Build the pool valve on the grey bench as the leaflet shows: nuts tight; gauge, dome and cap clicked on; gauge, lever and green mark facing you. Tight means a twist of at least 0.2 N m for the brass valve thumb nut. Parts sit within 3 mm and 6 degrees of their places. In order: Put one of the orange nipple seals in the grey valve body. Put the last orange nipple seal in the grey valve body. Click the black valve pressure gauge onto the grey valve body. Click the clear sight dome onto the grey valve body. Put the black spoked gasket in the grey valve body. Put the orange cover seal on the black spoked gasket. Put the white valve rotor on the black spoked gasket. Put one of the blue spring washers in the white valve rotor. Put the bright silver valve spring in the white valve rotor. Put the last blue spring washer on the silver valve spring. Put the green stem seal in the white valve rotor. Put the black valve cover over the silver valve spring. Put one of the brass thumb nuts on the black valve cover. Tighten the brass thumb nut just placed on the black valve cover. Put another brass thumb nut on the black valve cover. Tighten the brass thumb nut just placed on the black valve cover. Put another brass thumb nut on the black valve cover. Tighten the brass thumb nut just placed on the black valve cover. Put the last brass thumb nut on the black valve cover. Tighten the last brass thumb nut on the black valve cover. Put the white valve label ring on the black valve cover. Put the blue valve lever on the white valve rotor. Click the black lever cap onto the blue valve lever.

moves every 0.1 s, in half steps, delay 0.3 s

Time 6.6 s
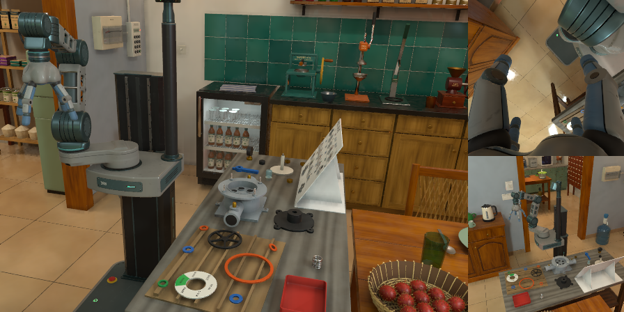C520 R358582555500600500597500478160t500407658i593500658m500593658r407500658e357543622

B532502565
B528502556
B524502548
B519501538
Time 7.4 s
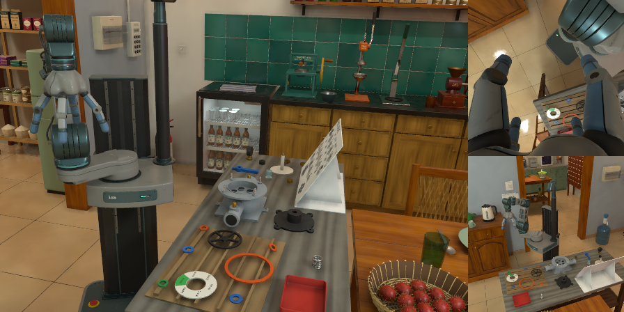C520 R391582517500600500599500517160t500407658i593500658m500593658r407500658e364543580

R500500500 B501501516
B502501527
B502501536
B503501544
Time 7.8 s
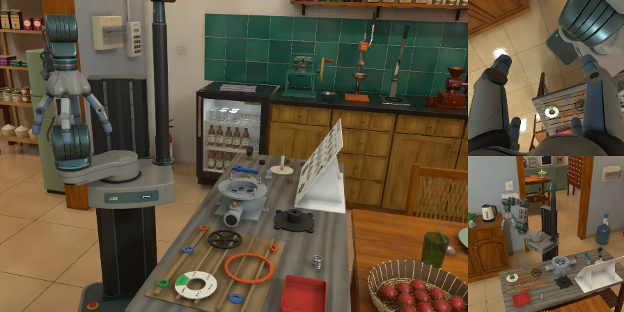C520 R393582516500600500598500520160t500407658i593500658m500593658r407500658e365543577

R502500501 B504501551
B504501558
B504501563
B505501568
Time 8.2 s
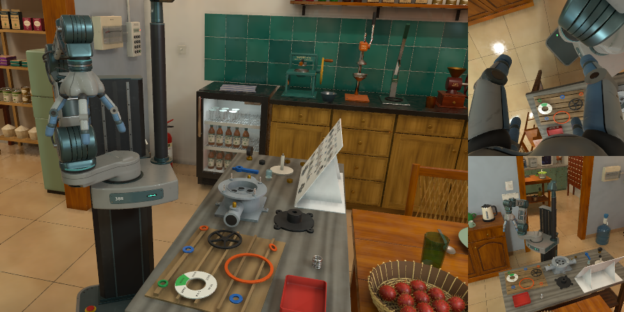C520 R404582515500600500595500531160t500407658i593500658m500593658r407500658e368543573

B505501572
B505501575
B505501578
B506501579
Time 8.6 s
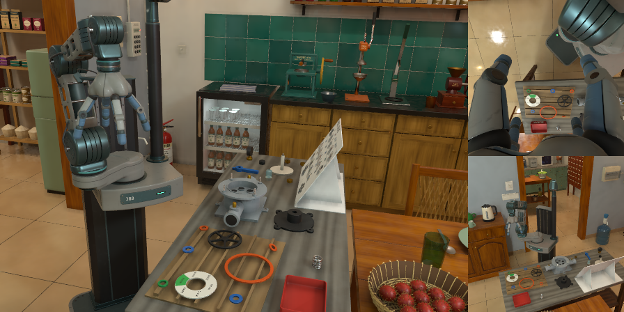C520 R423582516500600500587500550160t500407658i593500658m500593658r407500658e375543565

B506501578
B505501576
B505501574
B505501572
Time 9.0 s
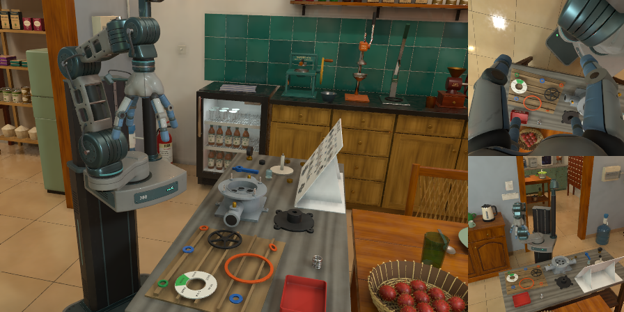C520 R445582522500600500572500570160t500407658i593500658m500593658r407500658e386543558

B504501567
B504501562
B504501556
B503501548
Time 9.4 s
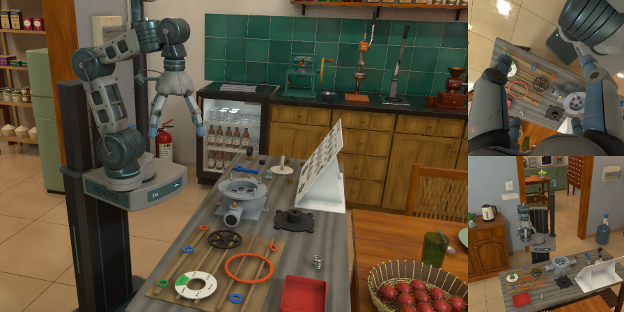C520 R463582532500600500554500584160t500407658i593500658m500593658r407500658e398543554

B502501540
B502501533
B501501525
R500500498 B501501515
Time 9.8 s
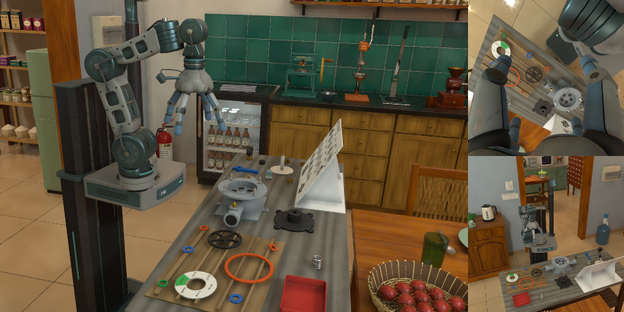C520 R475582541500600500540500592160t500407658i593500658m500593658r407500658e407543553

hold
hold
hold
hold
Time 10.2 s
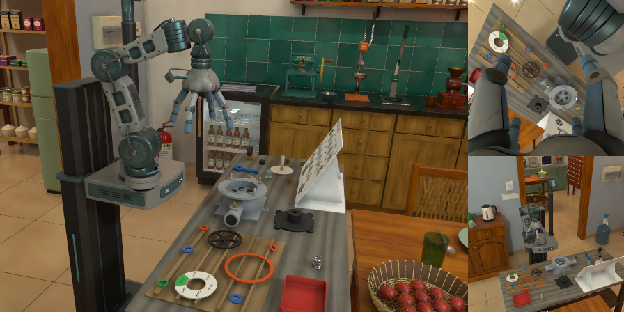C520 R479582546500600500533500594160t500407658i593500658m500593658r407500658e412543553

hold
R500516500t500506500i494500500m500494500r506500500 B500500500
R502538500500504500500t500512500i488500500m500488500r512500500
R504566500500512500500t500512500
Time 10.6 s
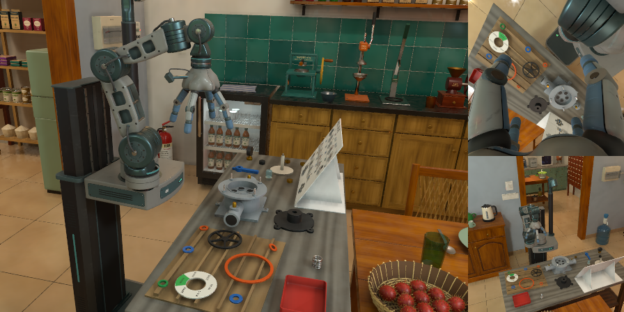C520 R478582546500600500534500594160t500407658i593500658m500593658r407500658e412543553

R504590500500520500500t500511499i489500499m500489499r511500499
R504606498500526500500t500511500i489500500m500489500r511500500
R504610498500532498500t500511500i489500500m500489500r511500500
R504608500500536498500t500512500i488500500m500488500r512500500
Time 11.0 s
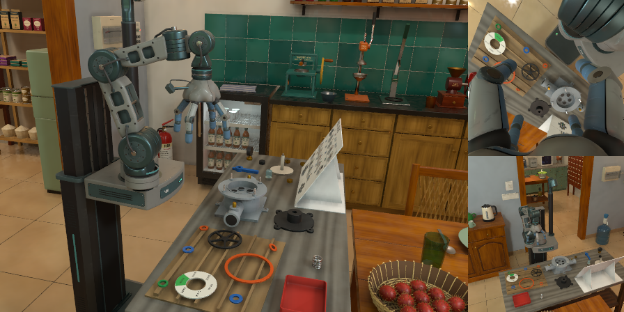C520 R479593546500600500539500592145t500419658i582500658m500582658r418500658e410544553

R504606500500536498500t500512500i489500500m500489500r511500500
R504606500500538498500t500511500i489500500m500489500r511500500
R506608500500538498500t500512500i489500500m500489500r511500500e532486488
R506608500500538500500t500512500i489500500m500489500r511500500e548480480
